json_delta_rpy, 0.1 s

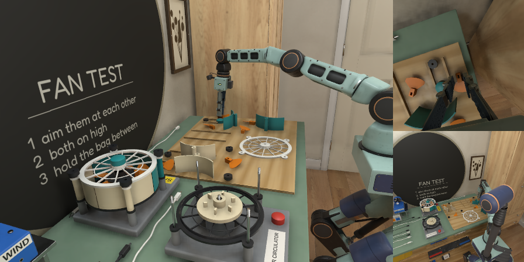R 676 -318 50, 10 0 -99, -5 -100 0, 26. Base. Camera 321 929 442, 35 -87 -36, -94 -35 -6

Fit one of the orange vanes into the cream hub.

{"arm": {"position": {"x": 0.2, "y": 0.2, "z": -3.1}}}
